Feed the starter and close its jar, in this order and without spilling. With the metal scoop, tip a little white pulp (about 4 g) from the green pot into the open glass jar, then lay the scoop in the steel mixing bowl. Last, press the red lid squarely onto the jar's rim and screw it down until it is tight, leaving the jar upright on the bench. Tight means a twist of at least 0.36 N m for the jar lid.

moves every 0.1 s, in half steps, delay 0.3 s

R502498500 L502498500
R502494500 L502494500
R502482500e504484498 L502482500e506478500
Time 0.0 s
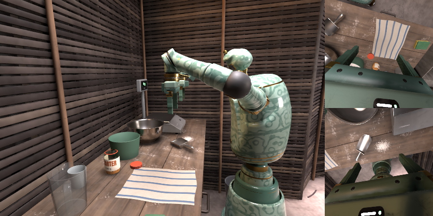C510 R533543566500600501524499597110e579492621 L513540454501600500476501403110e563509410

R504466498e508468494 L504466498500500502500e510460500
R506454498500500502500e512456490 L506454498e512448502
R504448500e514452490 L504448498e510446506
R500446500e512452488 L500446502e508444508
R500454500e510456490 L500454502e506450506
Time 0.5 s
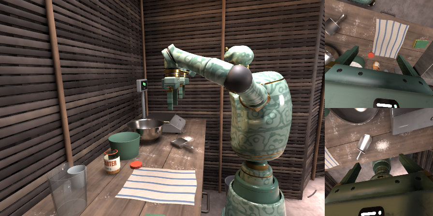C510 R533537565500600501524499597110e580488620 L513534454500600501476501403110e564504410

R502462500e508460492 L502460500e506456504
R502462500e508462492 L502460500e506456502
R500460500e506462492 L500460500e506456504
R500460500e506460492 L500460500e504456504
R500458500e508458490 L500458500e504452504
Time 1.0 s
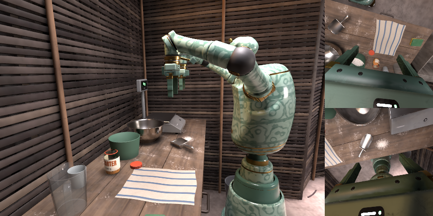C510 R533524565500600501524500597110e583476617 L513521454500600501476501403110e566490412

R500460500e506460492 L500460500e504454506
R500472502500500500500e504466494 L500472500500500500500e502462502
R498486502e500478498 L498486502e502474502
R498498500
L500500500
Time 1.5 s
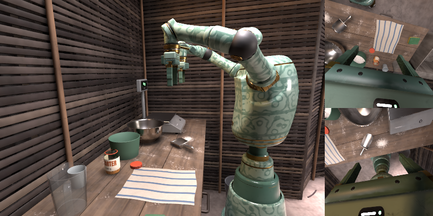C510 R533514566500600501524499597110e585464615 L513510454500600500476501403110e568477413

L502498500500500500500
R502496500500500500500 L502496500
L502496500500500500495
R502490512500504500500 L498504506498508498500
R499480534500508500500 L492514514498520498488
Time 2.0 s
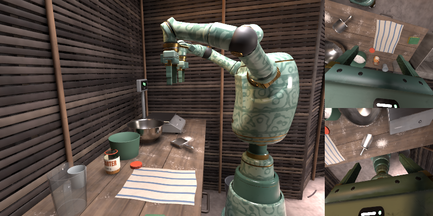C510 R532513566500600501524499597110e585462615 L513510454501600500476501403110e568474413

R499470558500514500500 L487524524496532496500
R498462576500518500500 L483530530494540494489
R498458584500520500500 L479534533492548494500
R498458584500522500500 L477540535492552492488
R500460574500520500500 L477542535492552492500
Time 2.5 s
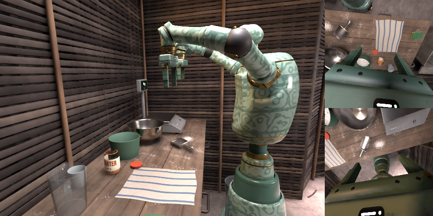C510 R532508575500600501532499595110e588460618 L510514458504600498459500409082e565475416

R500468560502516500500 L475540535492554494489
R499480538502510500500 L477540535492554494500
R500492514 L479540535492554494496
L479540535492554496500
R502498498 L483540534492554498500
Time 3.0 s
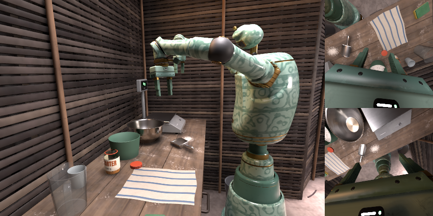C510 R532498595500600500548500588110e596457625 L503525467508599488420499440059e554479427

L489540532490554498500
L493540532490554500500
L493540532490554504500
L495540532490554504500
L495540530488552502500
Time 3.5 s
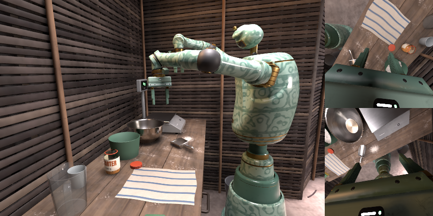C510 R531498595500600501549499587110e596456625 L498536477502597476401500488055e546487437

L493540532488552502500e490548518
L495538532490554504500
L499540532492554504500
R502498500 L507540530492554506500
L513540530492554508500
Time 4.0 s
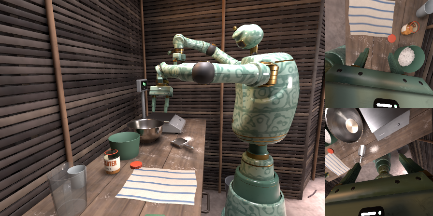C510 R531498595500600501549499587110e596456625 L496548485486594469408499539055e542498442

L517540528494554510500
L521540529496554510500
L525540529498554510500
L527540529496554510500
L527538531496554510500
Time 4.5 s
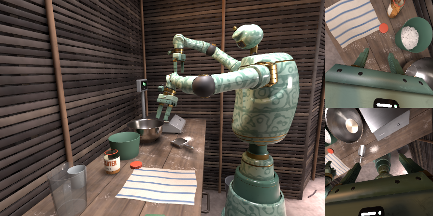C510 R531498596500600501549499587110e596457625 L499559494465590475440499580055e543511441

L527538531496554510500
L531540529498554510500
L535540529500554510500
L539540529502554510500
L547540529504554510500
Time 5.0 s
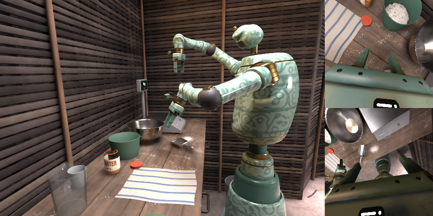C510 R531498596500600501549499587110e596457625 L506570502448586494488499599055e548524436

L551540527506554510500
L553540527506554510500
L555540527506554508500
L557540525508554508500
L557538523508554508500
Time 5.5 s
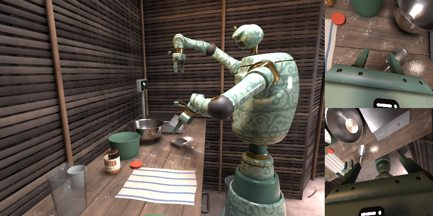C510 R531498595500600501549499587110e596457625 L518581510445580524539498592055e556532427

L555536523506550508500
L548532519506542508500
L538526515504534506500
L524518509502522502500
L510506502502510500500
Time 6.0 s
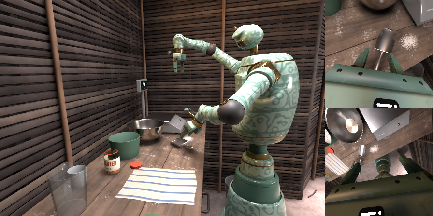C510 R532498595500600501549499587110e596457625 L533591518458574553578499563055e563534420

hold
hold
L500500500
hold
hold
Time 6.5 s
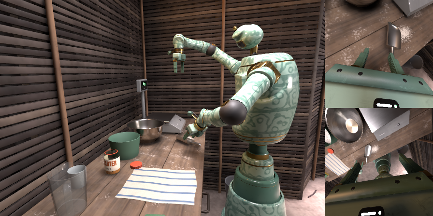C510 R531498595500600501549499587110e596457625 L537594519464572560586500551055e564534418

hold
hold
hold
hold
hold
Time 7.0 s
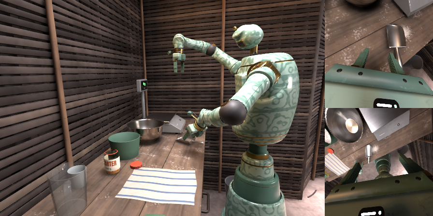C510 R531498595500600501549499587110e596457625 L537594519464572560586500551055e564534418

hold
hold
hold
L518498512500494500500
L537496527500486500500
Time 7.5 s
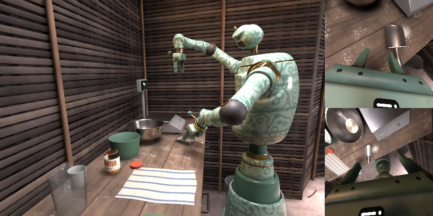C510 R531498595500600501549499587110e596457625 L537594519464572560586500551055e564534418

L551494539500480500500
L557494543500478500500
L553494541500480500500
L541494533500484500500
L524496519
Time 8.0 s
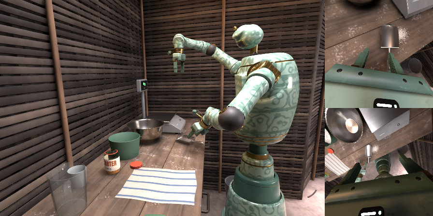C510 R532498595500600501549499587110e596457625 L545593526458572555580500561055e564542423

L510498504500498500500
hold
hold
L498510504504500504500
L496520508510498510494
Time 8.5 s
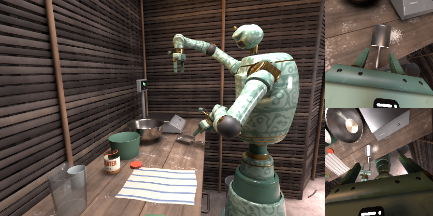C510 R531498595500600501549499587110e596457625 L552593531453572551573500568055e566552433

L496530512516498514500
L498536514520500517495
L498540516520500519500
L496540516520500519500
L496534516518500514500
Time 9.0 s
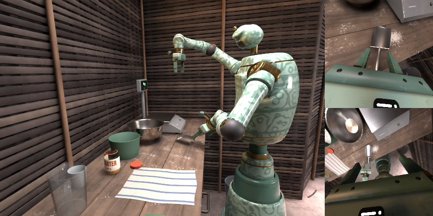C510 R532498595500600501549499587110e596457625 L551598534447564556573500569044e569555432

L494528514514500512500
L492520514
L492512514504500502497
L492506510502500502497
L494504508
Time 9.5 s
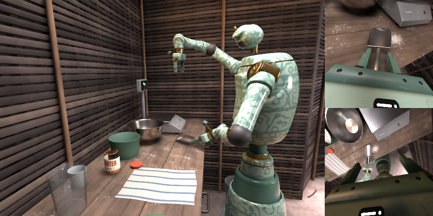C510 R532498595500600501549499587110e596457625 L549607538439547564572500569044e576561434

hold
hold
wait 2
L500500500500500500460
hold
hold
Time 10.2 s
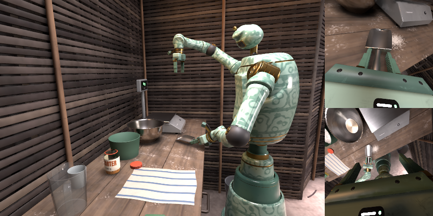C510 R531498595500600501549499587110e596457625 L548609540438545565572500569041e576563436

hold
L500496500
L500484500
L500466500498500498500
L500446500496500496500
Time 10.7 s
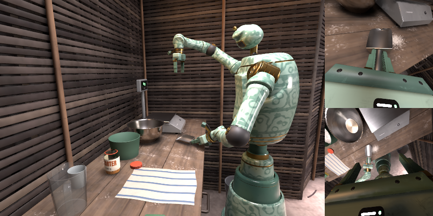C510 R531498595500600501549499587110e596457625 L548609540439545565572500569018e576563436

L498428502494500494500
L496414502490500492500
L496406502488500490500
L498402502486500488500e453468523
L498400504486498488500
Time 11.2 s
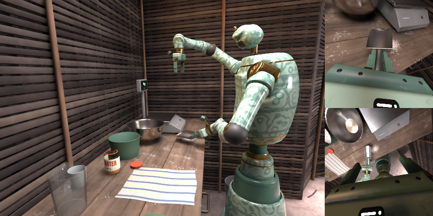C510 R531498595500600501549499587110e596457625 L547598540440549563572500569018e573560435

L486406500486496488500
L472414493486492488500
L448428483488486488500
L427442476492478490500
L405456468494470490500
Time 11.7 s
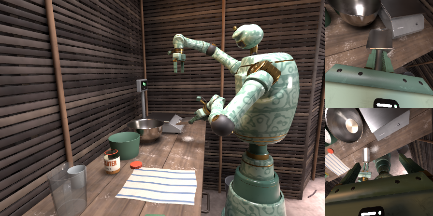C510 R532498595500600501549499587110e596456625 L546572540446564555572500570018e561551441

L393470461494466492500
L387478457494466492500
L385482457494466492500
L387484457496466492500
L387486457498464492500
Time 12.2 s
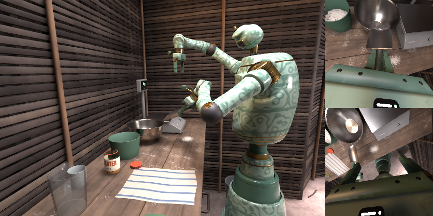C510 R531498595500600501549499587110e596456625 L524558533444574538555499584018e551539444

L387492457498464492500
L389496459498466492500
L395502461498466492500
L403506464498468492500
L421506470498474494500
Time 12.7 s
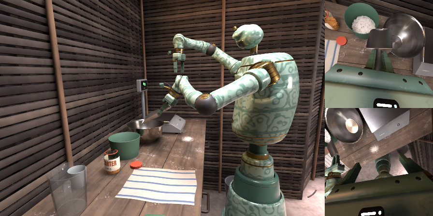C510 R531498595500600501549499587110e596456625 L493555520443580516524498597018e546531447

L441506476500482498500
L468504487500490500500
hold
hold
L502498500
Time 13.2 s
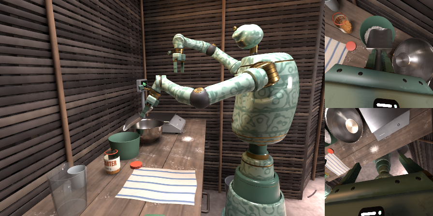C510 R531498596500600501549499587110e596456625 L469557511447585501498498600018e542525457

L500500500
L496510502510492498500
L494522504522484497500
L490532506532480495500
L486540506540474495500
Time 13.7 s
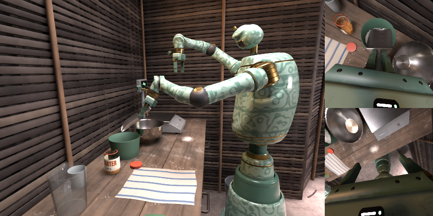C510 R531498595500600501549499587110e596456625 L467557510447585500497498600018e542525458

L486544508542472493500
L486542508542472493500
L486540508542472495500
L486540506538474495500
L488538504528480495500
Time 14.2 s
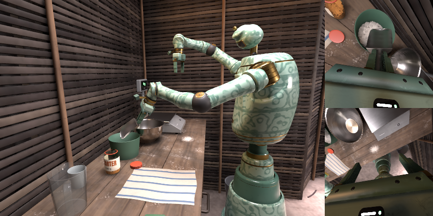C510 R531498595500600501549499587110e596457625 L464567512450586515475469592018e544531457

L490536504518488498500
L492534502508494500500
L494532500502500500500
L496530500496504500500
L498528498492506500500
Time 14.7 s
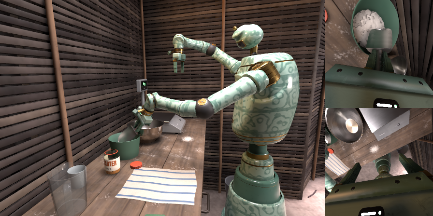C510 R531498595500600501549499587110e596456625 L460578513449581530456446572018e547538457

L500520494484512500500
L502514494476516499500
L502510492472518499500
L504508492470520499500
L504506490470522499500
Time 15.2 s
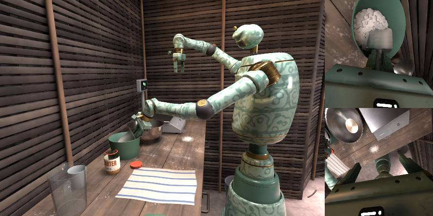C510 R532498595500600501549499587110e596456625 L459585513450582529461449577018e547539460

L502504490470522499500
L502504490470520499500
L502502492468520499500
L502502492468520501500
L502500494470520501500
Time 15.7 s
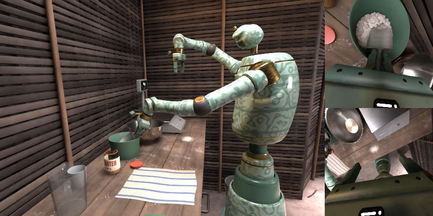C510 R532498595500600501549499587110e596457625 L460587512454587516478472593018e545535464

L500500492472520501500
L500498494470520501500
L502496494470520503500
L502496494472518507500
L500492496476516513500
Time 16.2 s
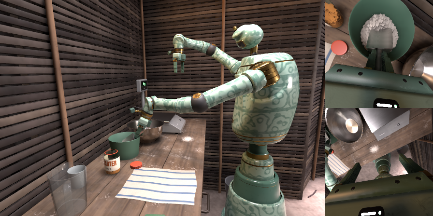C510 R532498595500600501549499587110e596456625 L460588510455589500498499600018e544533469

L498486496479512519500
L498478498489506524500
L498468500499500526500
L502456500507498524500
L506448502510496518500
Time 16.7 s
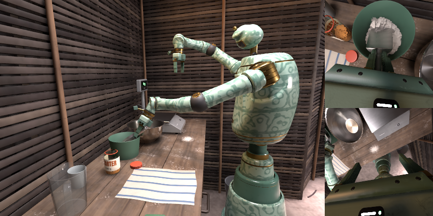C510 R531498595500600501549499587110e596456625 L460586508446583486513525596018e544533470

L506440502510496510500
L504438502508496506500
L504446502508498504500
L504458500506498504500
L504476500
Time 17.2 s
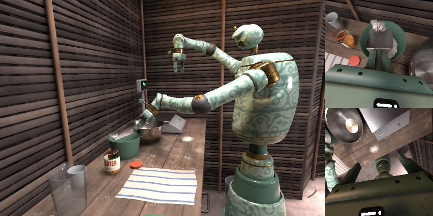C510 R531498595500600501549499587110e596456625 L460573509432572488506523597018e544533461

L502492500
hold
hold
hold
L510504504500500494500
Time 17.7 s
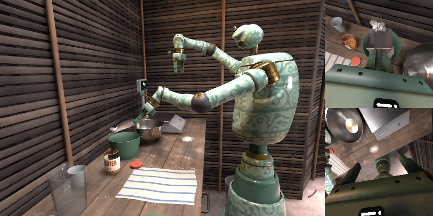C510 R531498595500600501549499587110e596456625 L461565509430570489504519598018e544531459

L520512509500500488500
L522516511502498484500
L522516511505498480500
L516510506507496480500
L508506502509494480500
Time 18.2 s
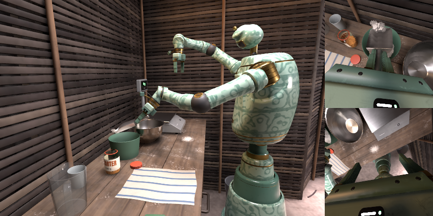C510 R531498595500600501549499587110e596456625 L463566510433574490505519598018e544532460

L502500500510494482500
L496496498510494484500
L494494498512492484500
L494494500512492484500
L494494498510492486500
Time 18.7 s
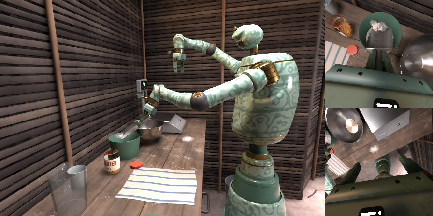C510 R531498595500600501549499587110e596456625 L466569511448585493504510599018e543530463

L496494498510492486500
L496494498508494488500
L498496498506496492500
L500496500
L500496500
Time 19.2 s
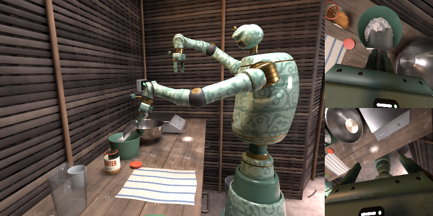C510 R531498595500600501549499587110e596456625 L464568511462593500497499600018e542526468

L500498500500500500500
hold
hold
L500496500506496500500
L500496498510490500500
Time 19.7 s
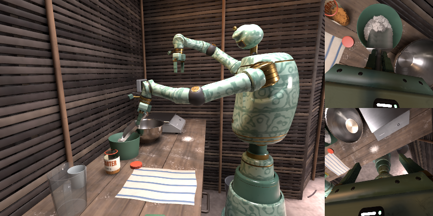C510 R531498595500600501549499587110e596456625 L464568511466594502495496600018e541525469

L500498498514486500500
L500498498518484500500
L500498498520482501500
L500498498520482501500
L500498498520482501500
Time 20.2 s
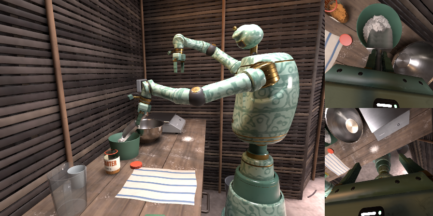C510 R531498595500600501549499587110e596456625 L463568511466594506489489599018e541525468

L500498498520482501500
L500498498520484501500
L500496498520484501500
L500498498516486500500
L498498498512490500500
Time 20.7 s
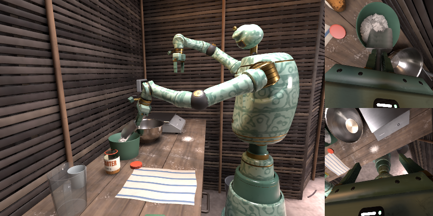C510 R531498595500600501549499587110e596457625 L463568510463591518472471592018e543529462

L500498500506494500500
hold
hold
hold
hold
